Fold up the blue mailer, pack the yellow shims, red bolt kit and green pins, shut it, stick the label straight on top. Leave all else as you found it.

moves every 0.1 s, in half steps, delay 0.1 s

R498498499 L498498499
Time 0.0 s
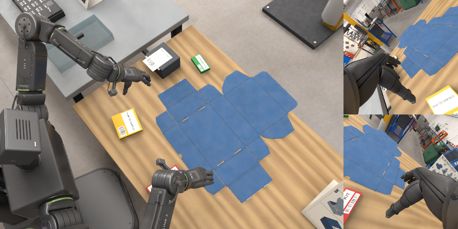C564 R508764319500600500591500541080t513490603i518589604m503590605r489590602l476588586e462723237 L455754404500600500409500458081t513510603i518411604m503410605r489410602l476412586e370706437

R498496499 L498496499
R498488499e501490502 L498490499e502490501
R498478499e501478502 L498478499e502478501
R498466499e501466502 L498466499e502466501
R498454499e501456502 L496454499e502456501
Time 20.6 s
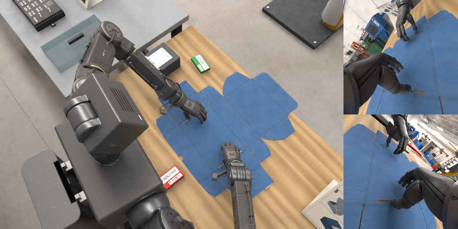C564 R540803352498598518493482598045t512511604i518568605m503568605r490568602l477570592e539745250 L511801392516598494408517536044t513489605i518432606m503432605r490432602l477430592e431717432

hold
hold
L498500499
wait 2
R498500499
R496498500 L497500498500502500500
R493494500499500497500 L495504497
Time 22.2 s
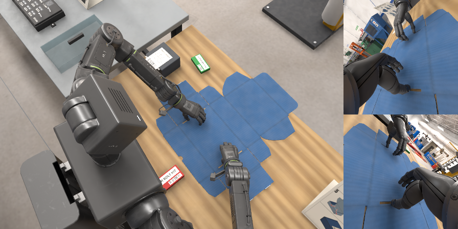C564 R539803352500599517493483598044t512511604i518568605m503568605r490568602l477570592e538746250 L510803392516599494409517537044t512489604i518432606m503432605r490432602l477430592e431718432

hold
hold
hold
R498500499 L498500496
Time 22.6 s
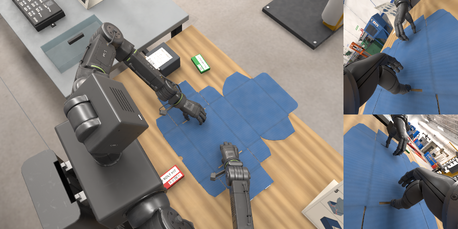C564 R539803352500599517493483598044t513511604i518568605m503568605r490568602l477570592e538746250 L510803392516598494409517537044t513489605i518432606m503432605r490432602l477430592e431718432

R500504500 L499504497
R499508502 L499508497
R497512501 L499512497
R502512497 L504514498500502500500
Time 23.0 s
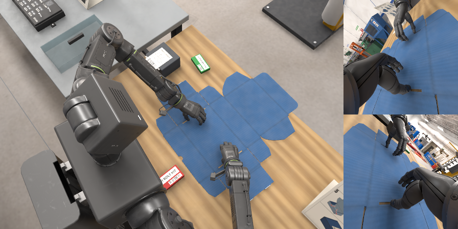C564 R539803352500599517493483598045t513510604i518568605m503568605r490568602l477570592e538746251 L510804392516598494409517537045t512489604i518432606m503432605r490432602l477430592e431718432

R516510489500504500500t500501500 L521512492499504502500
R530508481502506501500 L540508489498506499500
R542508474502508501500 L554504484498508499500
R548510471502508501500t497496501 L563502482499508497500t502492501
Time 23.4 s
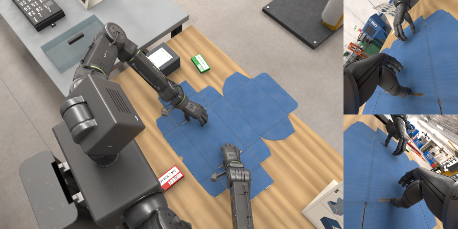C564 R541804351500599517495483598041t514515604i518568605m503568605r490568602l477570592e539745250 L513804391515599493410516539051t511496604i518432606m503432605r490432602l477430592e435718432

R548512471500510500500 L562498479499508497500t502490501
R546512470500510500500t497494501 L560498478499510497500t503488501
R545512469500510500500t496492501 L558496477499510497500t503486500
R542510469t495491501 L555496479498508499500t504485500
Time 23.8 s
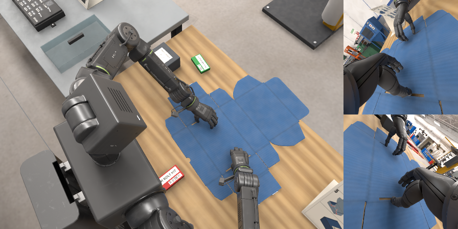C564 R549804346500599517501483599039t515516604i518568605m503568605r490568602l477570592e540742247 L523803388515599493412517544051t510496605i518432606m503432605r490432602l477430592e446717431

R530512478t495491501 L540496484t505485499
R516512486503502499500t495491501 Lt505486499
Lt505487499
L503498495
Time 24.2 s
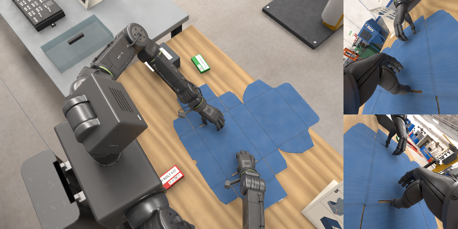C564 R554803344501599517503483599044t513511605i518568605m503568605r490568602l477570592e541740244 L529803386515599492413517547045t511490605i518432606m503432605r490432602l477430592e454716429

Rt496494500 L503498495t505489499
hold
R500514496 L503496495t506489499
R498512496 L501494498
R498498496t497495499 L501482498
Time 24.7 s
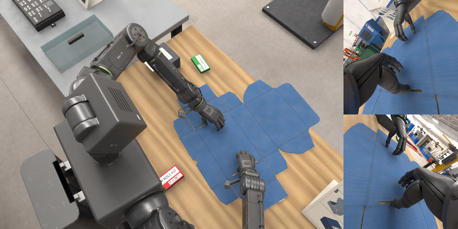C564 R554803344501599517503483599045t512510605i518568605m503568605r490568602l477570592e541740244 L529803386515599492413517547044t512488605i518432606m503432605r490432602l477430592e454716429

R498480496 L501466498t505491498
R503474507500500500500t500497499 L487462478499492497500t501500500
R509480524494498499500t502502500 L463468449498478492500t497508501
R515494542488498500500t503504500 L441480427497466489500t496509501
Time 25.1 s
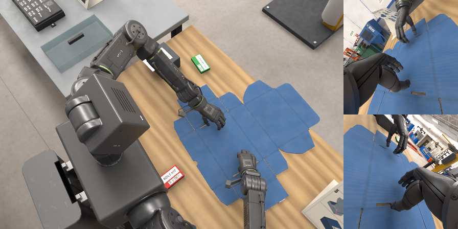C564 R554801344501599516503484599049t510506604i518568605m503568605r490568602l477570592e541740244 L528798384516598492412518544036t517480604i518432606m503432605r490432602l477430592e453713430

R518502551487498499500t502504500 L435484423498458487500t497507501e399602474
R520504552487498499500 L434486420498456485500t498504500e415596463
R523506551487498499500t501502500 L437486415498454485500t499502500
R524506550487498499500 L449490415497454486500
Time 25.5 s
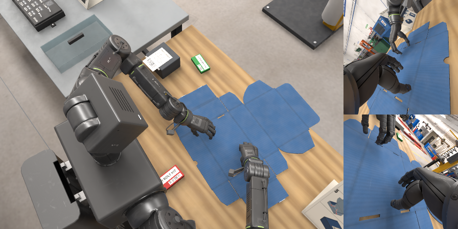C564 R558801352501600508502492600045t512510604i518568605m503568605r490568602l477570592e544740253 L518796370524597495406524523044t513489605i518432606m503432605r490432602l477430592e437729427

R523506551486498501500 L463498419499454490500
R516512540 L477506423499454495500
R509518524 L486512423499454497500
R504524509498500499500 L492510439501462498500
